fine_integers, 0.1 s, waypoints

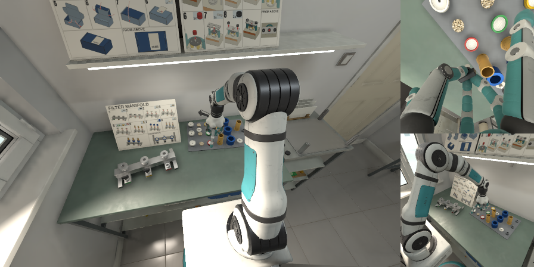R 579 -14 152, 0 0 -100, -8 -100 0, 9, tips 0 -12 147, 102 -33 139, 7 10 146, -7 10 147, -98 -32 140. Base. Camera 19 173 817, 65 -12 -75, -18 -98 0
57851,-1412,15176,31380,-1256,19,857,0,-1231,14688,10195,-3316,13853,743,1013,14640,-709,965,14742,-9801,-3194,14032,0,0,0

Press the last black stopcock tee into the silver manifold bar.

55916,3763,14923,31235,3630,-10,0,0,-650,14409,10395,-3390,13754,477,664,14493,-397,550,14443,-9827,-3189,14007,-3,-32,0
